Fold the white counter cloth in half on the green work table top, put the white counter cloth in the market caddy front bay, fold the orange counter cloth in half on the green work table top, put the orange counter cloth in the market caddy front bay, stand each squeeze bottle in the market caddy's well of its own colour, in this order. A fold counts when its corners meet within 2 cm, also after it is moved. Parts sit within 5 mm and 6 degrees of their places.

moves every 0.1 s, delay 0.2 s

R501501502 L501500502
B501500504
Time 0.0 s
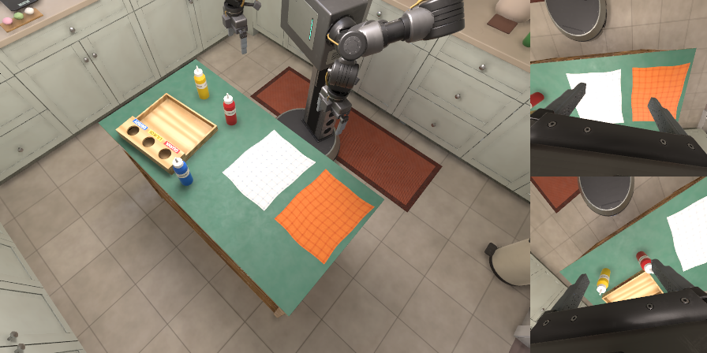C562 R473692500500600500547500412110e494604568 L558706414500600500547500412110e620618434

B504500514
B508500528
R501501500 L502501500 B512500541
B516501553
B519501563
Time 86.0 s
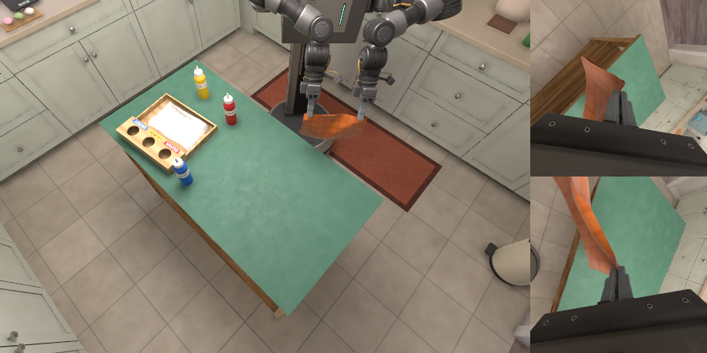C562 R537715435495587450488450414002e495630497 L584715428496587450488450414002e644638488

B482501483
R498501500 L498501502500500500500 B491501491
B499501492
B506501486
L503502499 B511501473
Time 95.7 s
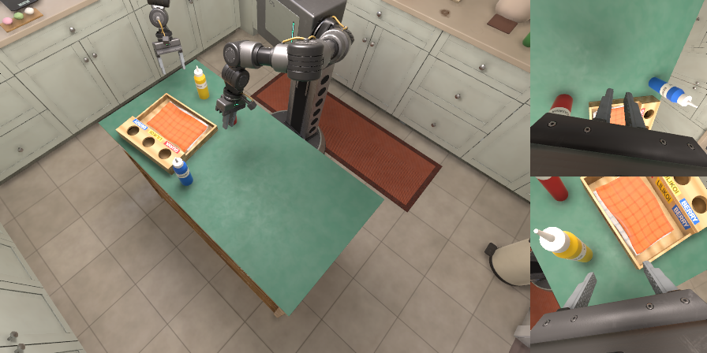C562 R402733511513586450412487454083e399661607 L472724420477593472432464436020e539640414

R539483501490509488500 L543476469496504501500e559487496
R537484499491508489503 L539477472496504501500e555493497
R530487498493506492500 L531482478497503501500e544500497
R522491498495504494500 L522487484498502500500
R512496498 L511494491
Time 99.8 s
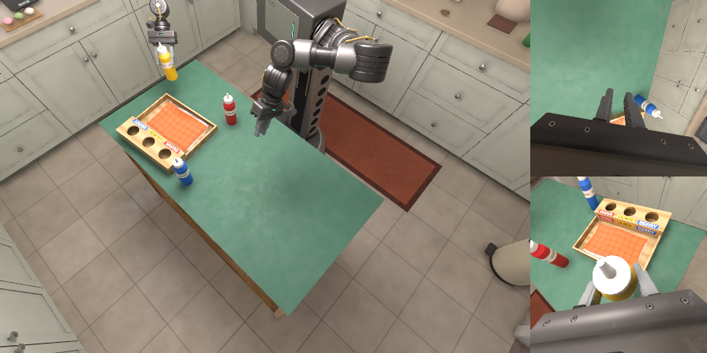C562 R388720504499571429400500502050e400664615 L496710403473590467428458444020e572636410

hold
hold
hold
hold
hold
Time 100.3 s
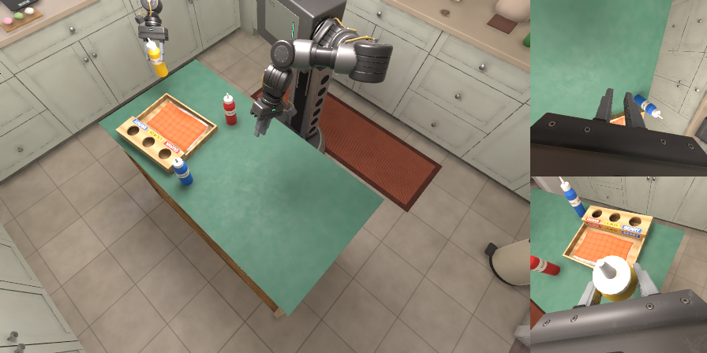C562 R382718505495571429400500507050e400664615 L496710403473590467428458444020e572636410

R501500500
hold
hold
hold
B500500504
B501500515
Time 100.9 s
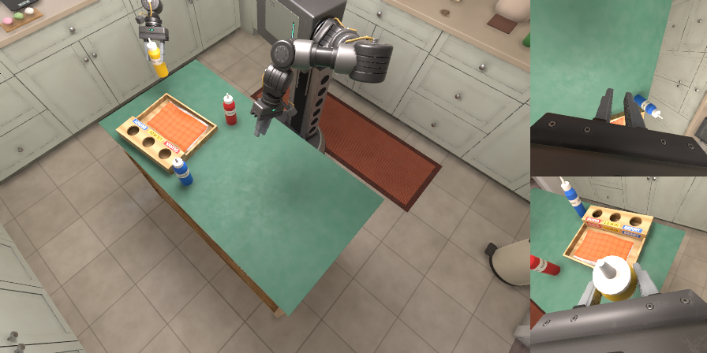C562 R382718504495571429400500506050e400664614 L496710403473590467428458444020e572636410

B502500531
R502499497 L502500498 B503500547
L503501498 B503500560
L503501498500500501500 B504500567
R502498499 L503500500 B504500570
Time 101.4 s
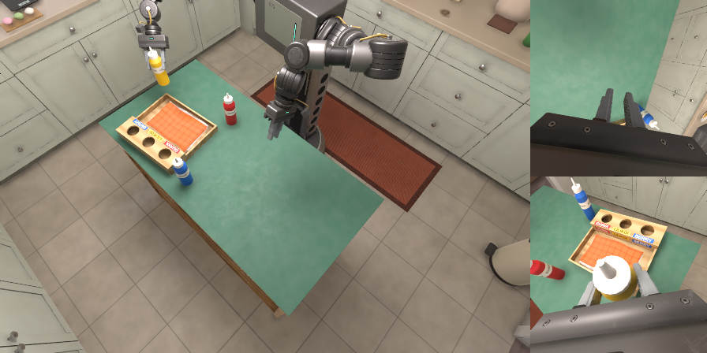C562 R391718479506571429400500491050e393664594 L519710396478591464438458434020e590636415

B504500571
B503500568
B503500559
B503500548
R499499502 L499499500 B502500532
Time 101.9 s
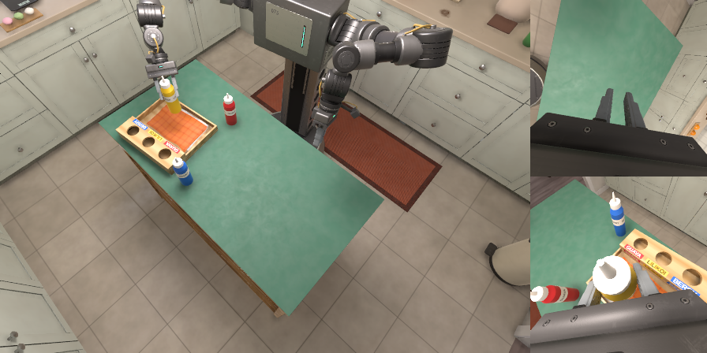C562 R411718445522571433405500469050e386664554 L554710393486590459454458422020e622637429

B501500516
R497499504 L497499501
hold
hold
hold
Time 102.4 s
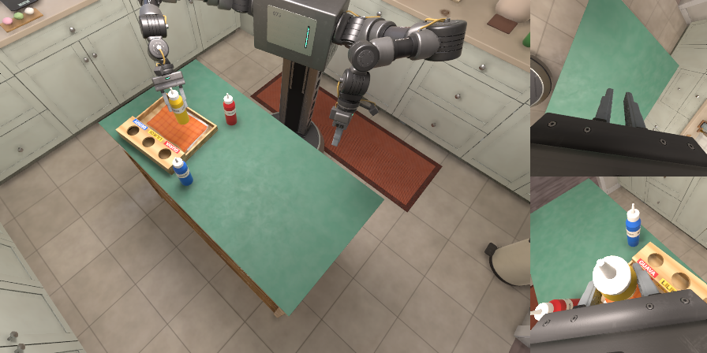C562 R416718438526571434407500464050e386664545 L563710394489590458459458419020e629637433

hold
hold
hold
R489500497500503500500
R477501492500505500500
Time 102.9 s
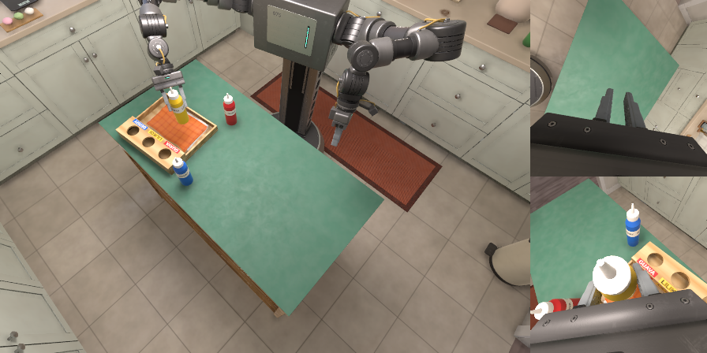C562 R417718438526571434407500464050e386664545 L563710394489590458459458419020e629637433

R465504486500508500500
R456507482500511500500
R449512480500513500500
R447515480500513500500
R450518481500512500500
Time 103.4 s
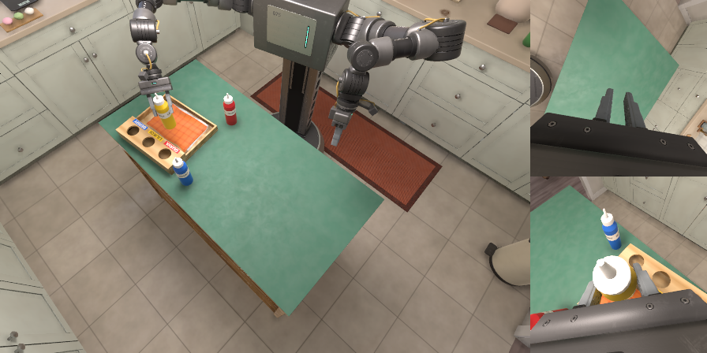C562 R395722429514571431402500481050e386667541 L563710394489590458459458419020e629637433

R455518483499511500500
R466516488499509501500
R476511492500507501500
R488505496
R496501499
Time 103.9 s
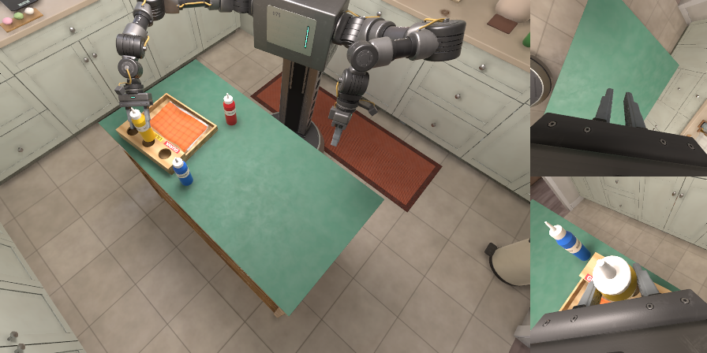C562 R376730422502571429400500497050e388672533 L562710394489590458459458419020e629637433

R500499500
R500499500
hold
hold
R501504501
R501509501
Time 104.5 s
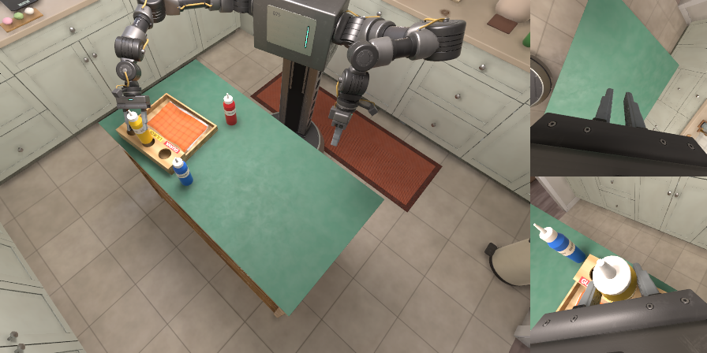C562 R375731421502571429400500497050e388673532 L563710394489590458459458419020e629637433

R500512501500501499500
R500513500
R500515500500500500500
R501518501
R501520501e500509498
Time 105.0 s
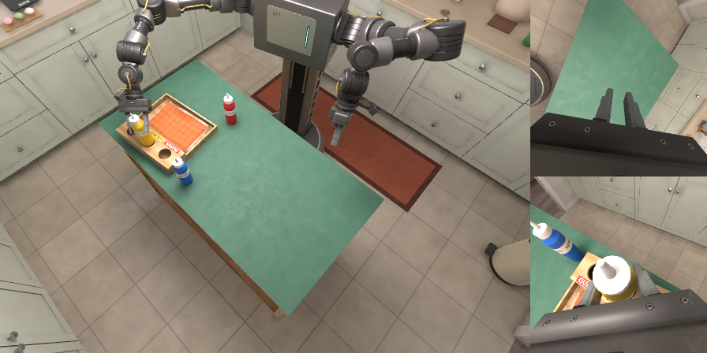C562 R375737421502571429400501498050e388677531 L563710394489590458459458419020e629637433

R500521501e500509498
R500517500e501506497
R501511501e500505500
R501504501
hold
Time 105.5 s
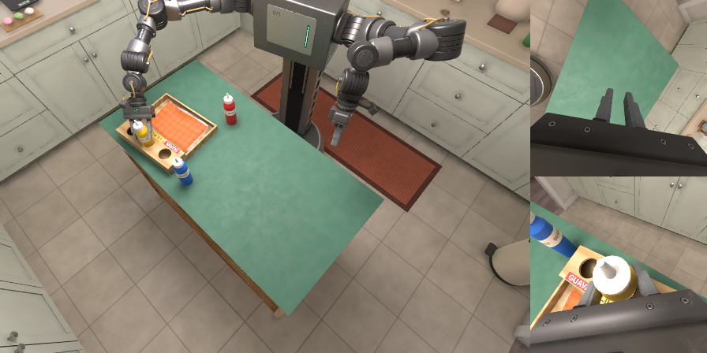C562 R375747421502571429400501497050e388681530 L563711394489590459459458419020e629637434

hold
hold
R501500500500500500518
hold
hold
hold
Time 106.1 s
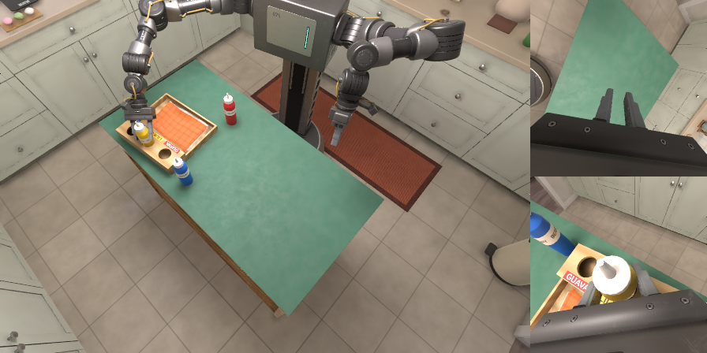C562 R375747422502571429400500497052e388681530 L563710394489590458459458419020e629637434

R500499501
R499491505
R499480509500500500503
R500469514
R500463519500500500503
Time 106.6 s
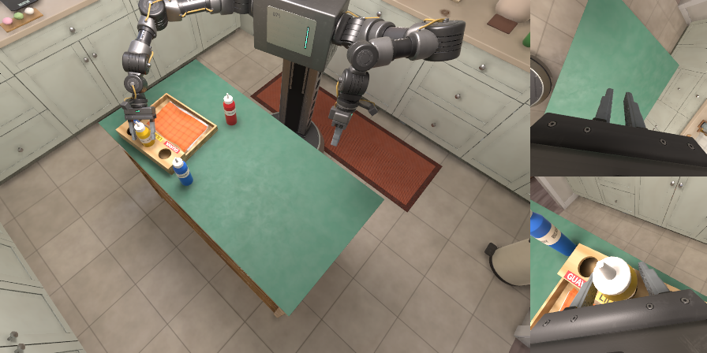C562 R375745423502571429400500497071e387679532 L563710394489590459459458419020e629637434

R501455521
R504452519500500500503
R515455501
R528464481501500500503
R538472465
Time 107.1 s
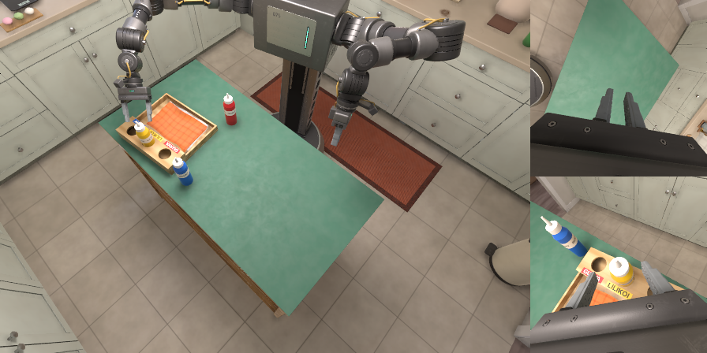C562 R376723432502570429400500498077e386668542 L563710394489590458459458419020e629637434

R541480460501500500503
R542489460e519487461
R542496460e521491459
R542505461
R541514462
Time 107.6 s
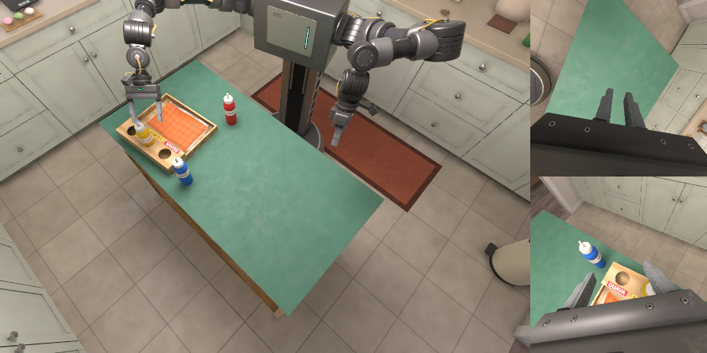C562 R396712414502571430400500497083e395660523 L563710394489590458459458419020e629636433

R538519464
R532521469
R524518477
R516513485
R508507493
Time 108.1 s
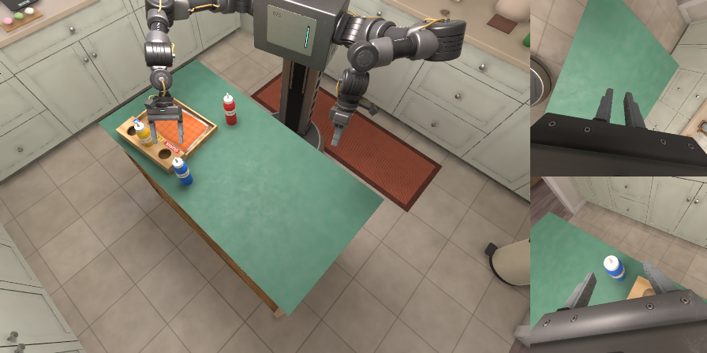C562 R417721394502571430400500497083e406665505 L563710394489590459459458419020e629637433

hold
hold
hold
hold
hold
hold
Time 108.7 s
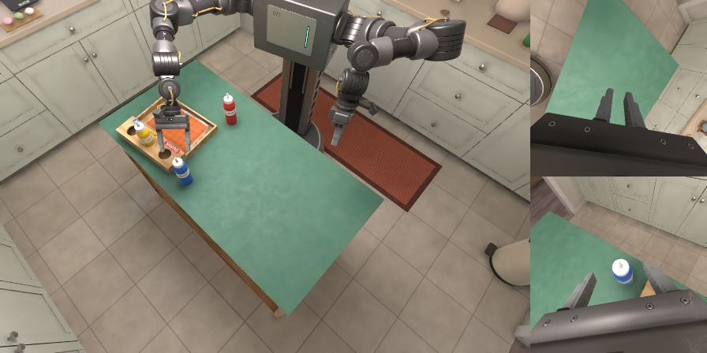C562 R419723392502571430400500497083e408666503 L563710394489590458459458419020e629637433

hold
R499508497
R499519492500500500497
R500530488
R500534485499500501500
R499535485
R500532487499500500493
R500526490500500500500
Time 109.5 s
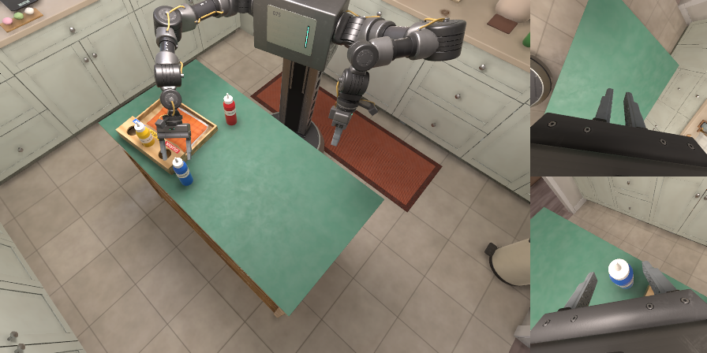C562 R419736387502571429400500497080e412676497 L563710394489590458459458419020e629637433

R500522492500500500497
R500516493
R500514495500500500475
R500508497
hold
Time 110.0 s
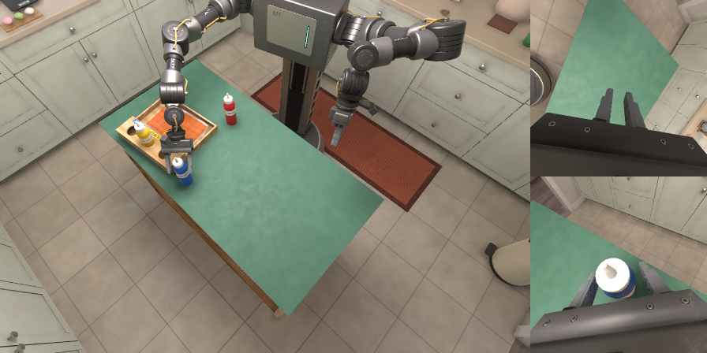C562 R419748382502571429400500497064e417684492 L563710394489590458459458419020e629637433

hold
hold
hold
R499489499
R499475500
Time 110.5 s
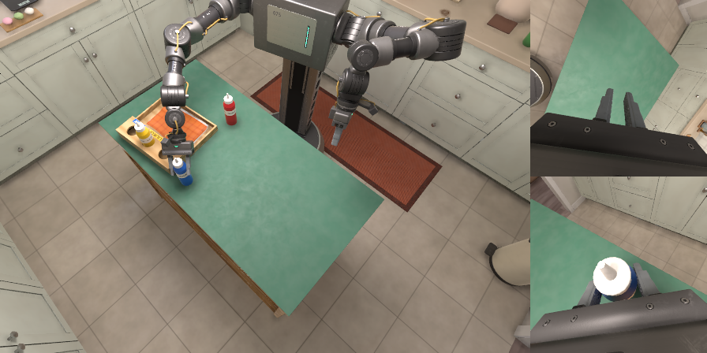C562 R419749382502570429400500497051e417685492 L563710394489590458459458419020e629637433

R504459508
R510455521e483464518
R515460538
R515471552500500500500
R506480560
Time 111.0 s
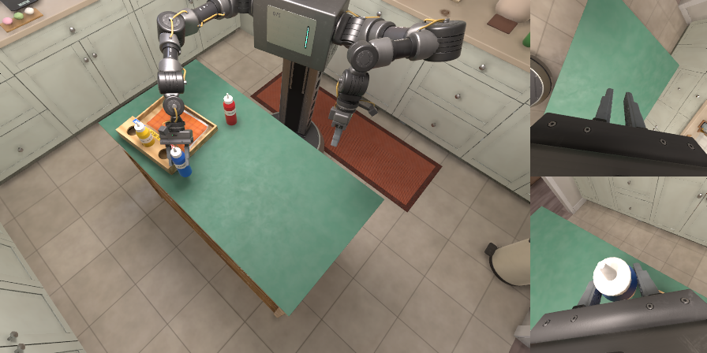C562 R423731392501571429400499497051e410671499 L563710394489590459459458419020e629637433

R495483561
R483486560
R474488558
R466491554
R458493550e478500557
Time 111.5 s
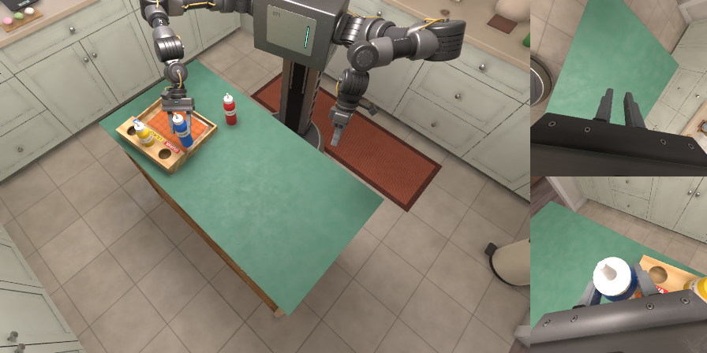C562 R418724420501571429400500497051e393665525 L563710394489590459459458419020e629637433

R453496544
R448498539
R445501531
R441503524
R439506513
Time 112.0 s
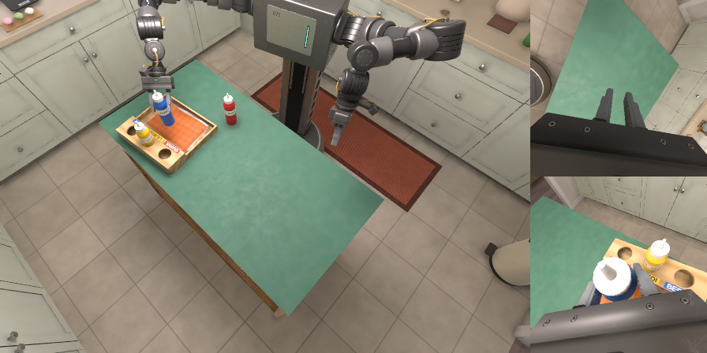C562 R393723441502571429400500497051e384668552 L563710394489590458459458419020e629637433

R439509503e499505500
R443511491e502502482
R449511482
R463510480
R475507484
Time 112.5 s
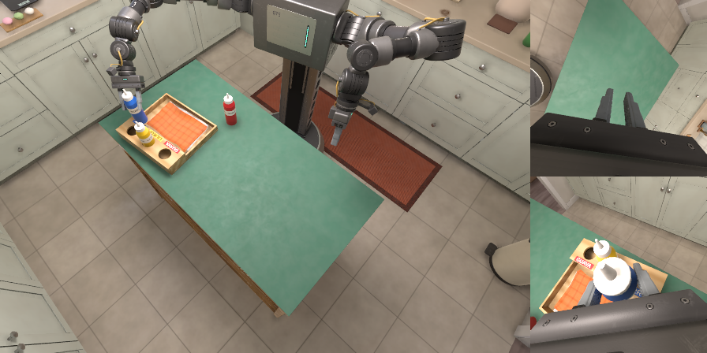C562 R360728440503571429400500497051e384672549 L563710394489590458459458419020e629637433

R488503491
R495499496
hold
hold
hold
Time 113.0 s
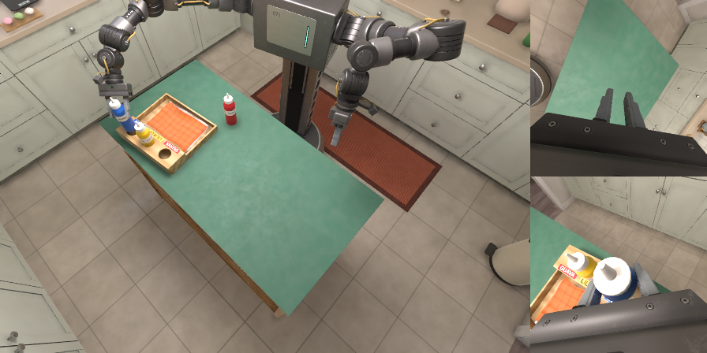C562 R355730437502571429400500497051e385673541 L563710394489590458459458419020e629637433

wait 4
R502499501
hold
hold
R500498500
R500499500
R500504500
R501510501
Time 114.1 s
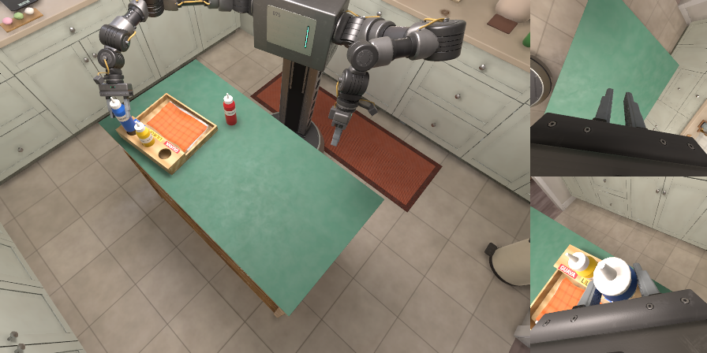C562 R355730436502571429400500497051e385673541 L563710394489590458459458419020e629637433

R501512501
R500512500
R500514500
R501518500
R501520500
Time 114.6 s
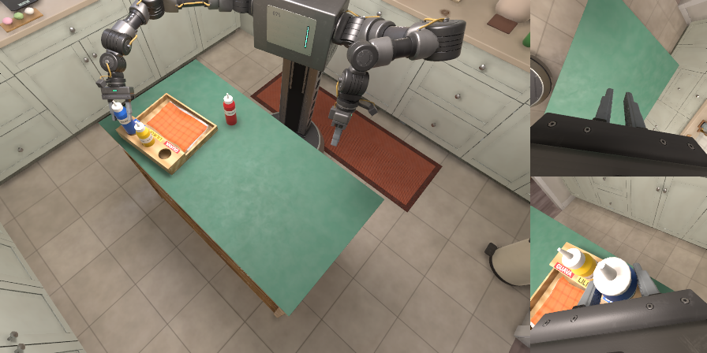C562 R355736436502571429400500497051e385677541 L563710394489590458459458419020e629637433

R501521501
R500516501
R500510501
R501504501
R501501501
